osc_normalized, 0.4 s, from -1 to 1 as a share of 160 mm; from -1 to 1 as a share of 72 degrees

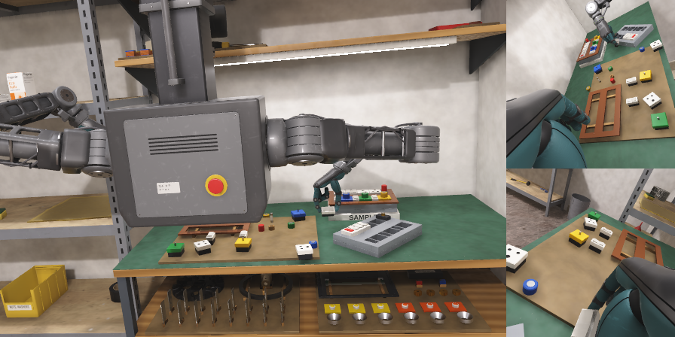R 435 -311 97, -22 -1 -98, -8 100 1, 26, tips 15 17 124, 14 72 126, 7 45 63, -10 43 56. L 321 383 329, 1 1 -100, -51 86 0, 96, tips 15 12 123, 21 -106 124, 4 -106 125, -13 -107 122. Base. Camera -924 -256 538, 97 13 -21, 12 -99 -8

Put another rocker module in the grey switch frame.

[-0.245, -0.217, 0.016, 0.010, 0.142, -0.182, 0.76, -0.003, -0.016, 0.005, 0.003, 0.008, 0.001, 0.000, 0.000, 0.000, 0.000, 0.000, 0.000, 0.000, 0.000, 0.000, 0.000, 0.000, 0.000, -1.00, 0.000, 0.000, 0.000, 0.000, 0.000, 0.000, 0.000, 0.000, 0.000, 0.000, 0.000, 0.000, 0.000, 0.000, 0.000]
